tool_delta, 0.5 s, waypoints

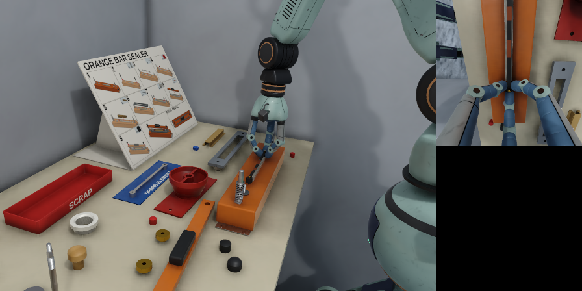R 147 369 865, -2 100 -7, -65 4 76, 8, tips 0 -12 147, 10 6 146, -11 7 147. Base. Camera 437, 3 38 92, 100 -7 0

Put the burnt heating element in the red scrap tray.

R499501487509515500492t500510495i489493493m511492493 B500500500
